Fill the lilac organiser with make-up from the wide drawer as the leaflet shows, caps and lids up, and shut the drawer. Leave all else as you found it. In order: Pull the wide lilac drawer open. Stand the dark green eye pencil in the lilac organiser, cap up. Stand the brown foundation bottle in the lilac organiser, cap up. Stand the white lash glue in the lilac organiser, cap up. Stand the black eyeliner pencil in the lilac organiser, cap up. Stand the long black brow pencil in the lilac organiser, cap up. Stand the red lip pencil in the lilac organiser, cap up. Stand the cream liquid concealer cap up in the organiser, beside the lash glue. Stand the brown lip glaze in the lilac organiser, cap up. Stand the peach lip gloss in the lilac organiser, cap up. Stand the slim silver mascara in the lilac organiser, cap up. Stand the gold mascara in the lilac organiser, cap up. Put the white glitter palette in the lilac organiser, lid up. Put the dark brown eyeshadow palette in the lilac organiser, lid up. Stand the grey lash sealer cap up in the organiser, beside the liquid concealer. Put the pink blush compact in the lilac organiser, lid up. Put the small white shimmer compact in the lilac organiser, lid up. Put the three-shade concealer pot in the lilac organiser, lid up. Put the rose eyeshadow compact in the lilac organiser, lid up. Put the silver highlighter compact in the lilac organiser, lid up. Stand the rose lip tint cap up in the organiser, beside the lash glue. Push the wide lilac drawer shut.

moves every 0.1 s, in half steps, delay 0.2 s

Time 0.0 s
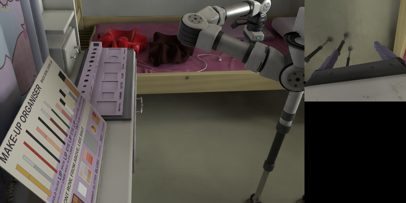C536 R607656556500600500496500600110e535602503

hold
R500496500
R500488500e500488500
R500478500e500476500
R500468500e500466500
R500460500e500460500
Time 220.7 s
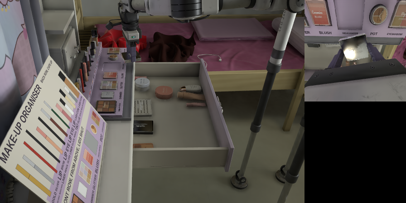C536 R472655553502600502485499599072e525574482

R444522490498516502500
R454528496500506502500
R462528498
R478518500
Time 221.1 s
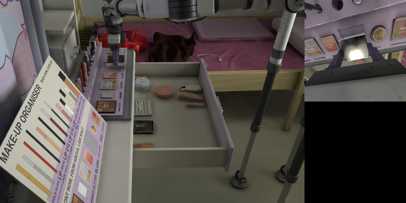C536 R461659551501600501497499600072e523578490

R494506500
hold
hold
R500506502498502500500
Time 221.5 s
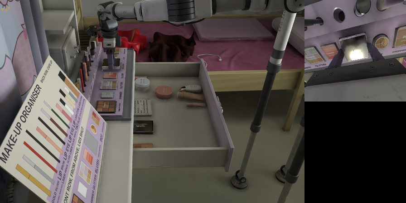C536 R458661551501600502497498600072e523580492

R498510502
R500512502
R500512500
hold
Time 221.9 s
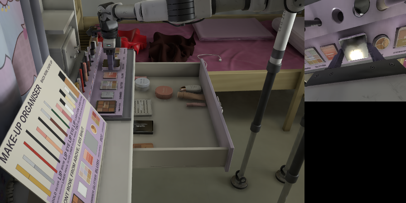C536 R458663552501600501498499600072e523581494

hold
R500500500
R500492498
R502494498
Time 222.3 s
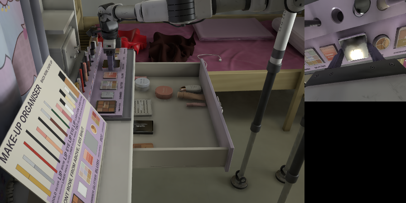C536 R458663552500600501498499600072e523581493

R502500500
R502508500
R500512500
hold
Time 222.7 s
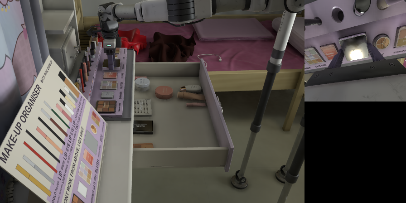C536 R458663551501600501498499600072e523581493

hold
R500504500500500498510
R500504500500500498508
hold
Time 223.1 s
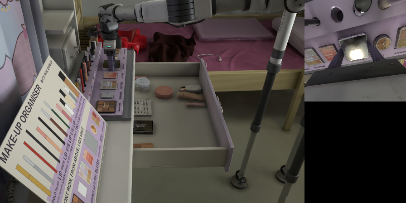C536 R458663551501600501498499600072e523581493

hold
hold
hold
hold
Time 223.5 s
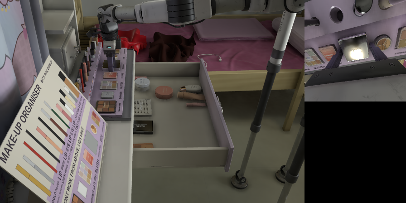C536 R458664551501600501498499600080e523582494

hold
R502496500
R504482500
R506466500
R506460500
R506464500
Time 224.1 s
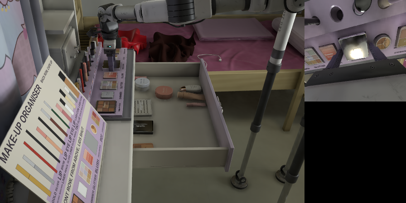C536 R459660551501600501498499600080e523579492

R504480500
R500494500
hold
hold
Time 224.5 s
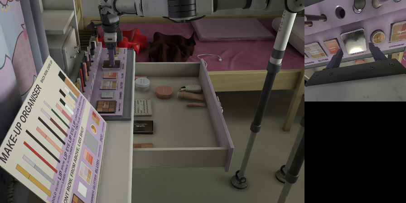C536 R460655551501600501498499600080e523577491

hold
hold
R526500512502500504460
R556500526504500510460
R586500540506498514460
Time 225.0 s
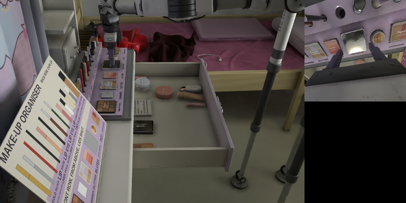C536 R463655553499600502498498600080e523576489

R606500552508498516460
R618500558510498516463e510488464
R622504560512498518500
R610514558512498518500
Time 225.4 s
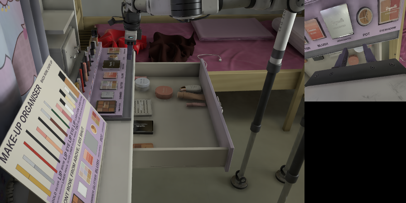C536 R483656562488599507497493600040e526572479

R590532554512498518500
R548570546512498520500
R506602538510498520500e498576528
R482612528508498514500
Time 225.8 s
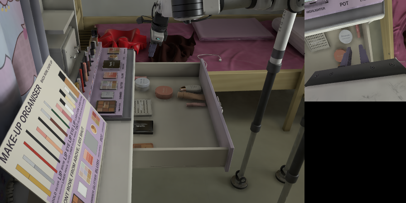C536 R502664574473595515497484599023e525576481

R472604522506500510500
R472584516
R476564510
R484534504
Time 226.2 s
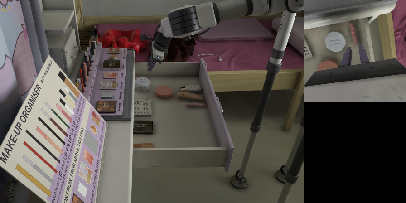C536 R496687580466592519498479598023e526592488

R494512500
hold
hold
R490508502494500494500
R482518506488502488500
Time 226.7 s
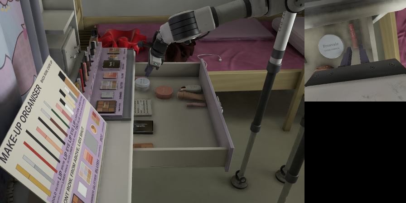C536 R495690580466592519498479598023e526594490

R482520508490504488500
R486520506494502492500
R490522504496500496500
R492524502
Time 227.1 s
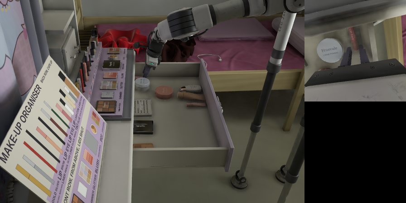C536 R492693581473595514498485599023e525595497

R496522502
R498518500
R500510500
hold
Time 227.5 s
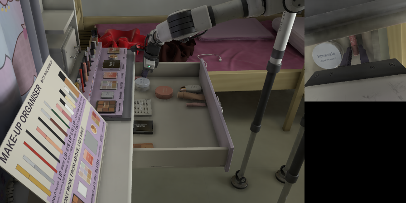C536 R491698582474596512498487599023e526597499

hold
R500506500500500500495
hold
hold
R500504502502502500495
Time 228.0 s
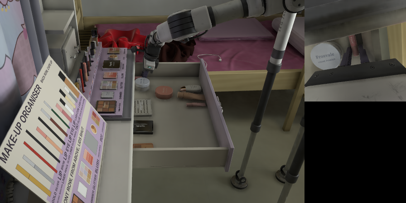C536 R491698582473596512498487599022e526597499

hold
hold
hold
hold
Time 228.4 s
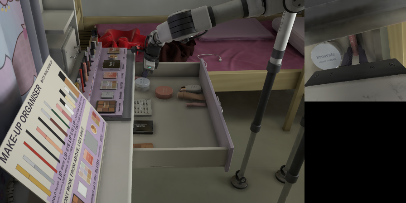C536 R491698581473596512498487599019e526597499

R506484500
R514464498
R518450494
R520450494500496498500
R516464492500484498500
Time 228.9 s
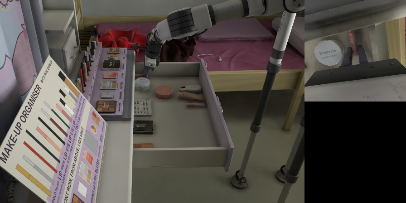C536 R493692581473596513499486599019e525593496

R514480492500468500500
R512490492500452502500
R514496490500440500500
R512498490500434500500
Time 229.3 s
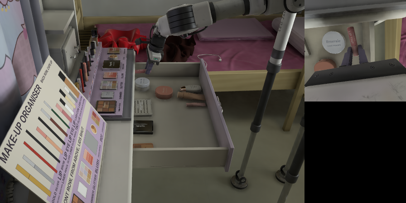C536 R497686579471596505471486595019e525591495

R514500490500434500500e506528516
R514500490500434502500e506528518
R516500488500434502500e506526518
R516500488500434500500
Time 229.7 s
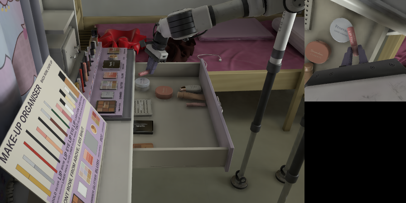C536 R499686577472596493433486573019e526597498

R516500488500434500500
R516500490498434500500
R516500490498434500500
R518500492500434502500
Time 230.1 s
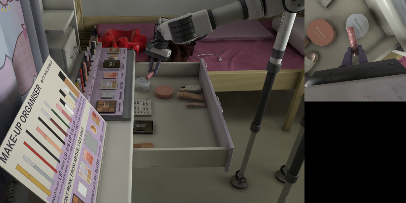C536 R503686574479596480406486532019e527602501

R518498492500434502500
R520500492500434500500
R518500492500434500500e512528502
R520500494500434502500e514530498
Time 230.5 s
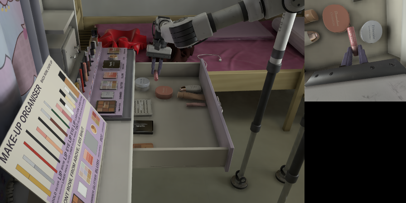C536 R507686572491596472403486483019e529606504

R520500492500434502500
R518500494500434500500
R518500494500434500500
R518500496500434500500
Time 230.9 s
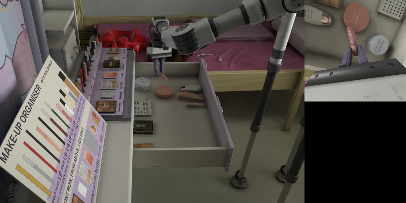C536 R511686571508596472427486433019e532612503

R520500496500434500500
R518500496500434500500
R518500498500436500500
R516500500498438500500e522532480
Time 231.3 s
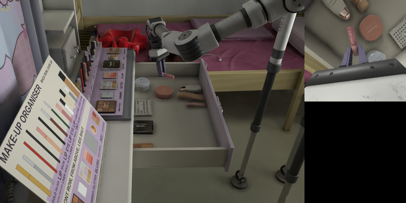C536 R515686570519596478463486408019e535617499

R514502500498446500500
R510508498500464500500
R504516500500482502500
R502524500
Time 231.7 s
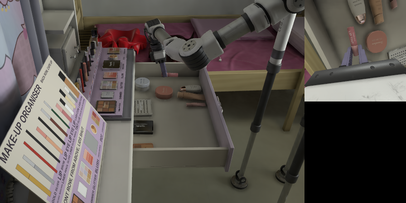C536 R518686570526595486500486401019e539623496

R502530500500498500500
R500532500
R500532498
R500530500
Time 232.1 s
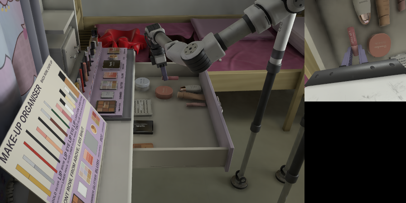C536 R518692570526596487504486401019e540625496

R500528500
R500518500
R500506500
hold
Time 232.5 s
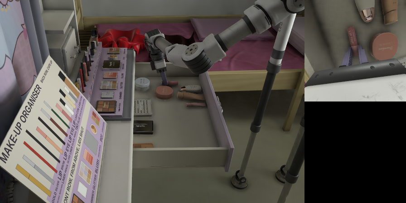C536 R518698570526596487503486401019e541627497

hold
R500500500500500500510
R500500500500500500505
hold
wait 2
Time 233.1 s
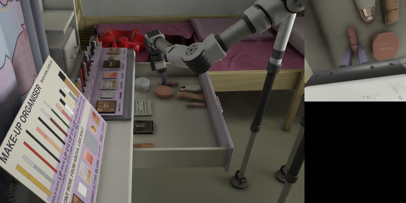C536 R518698570526596487504486401028e541627497

hold
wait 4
R498488502
R492468504500502500500
R488460502504518504500
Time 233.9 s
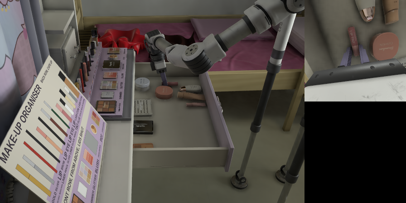C536 R518698570526596487504486401024e541626497

R490468496510544508500
R492478490516566512500
R492480486520580514500e496480454
R494480488522588514500e500480446
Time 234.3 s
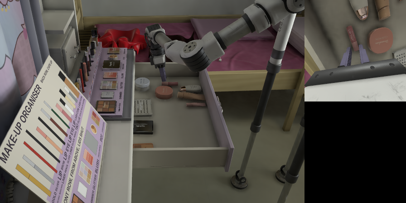C536 R516691570519597487482490402024e538622493

R496480490522590516500
R498482490522588516500
R496480490522588516500
R498482492522588512500
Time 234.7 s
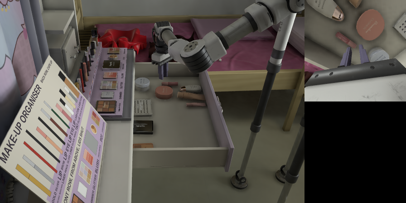C536 R515686567501600497426498433024e538616481

R500486496522588508500e510476446
R504494500522588502500
R506502506522588492500
R508510510520586484500e492490504
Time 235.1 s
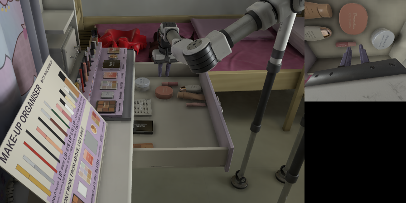C536 R515683566496599515400497493024e539610469

R508514514518588478500e488502526
R510514512516590478500e484508544
R510514510518590478500e482510558
R510514508518588476500e480510572
